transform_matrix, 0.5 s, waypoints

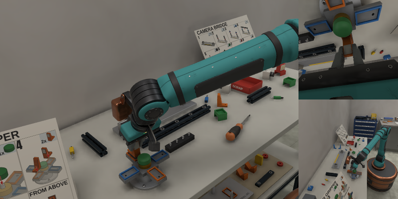R 493 627 104, 46 1 -89, -3 100 0, 21. Camera -116 944 620, 75 -47 -47, -57 -81 -9
matrix: -0.885 -0.032 0.464 0.493 -0.030 0.999 0.011 0.627 -0.464 -0.005 -0.886 0.104; gripper: 0.021

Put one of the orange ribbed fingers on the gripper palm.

matrix: -0.885 -0.032 0.464 0.493 -0.030 0.999 0.011 0.626 -0.464 -0.004 -0.886 0.093; gripper: 0.000
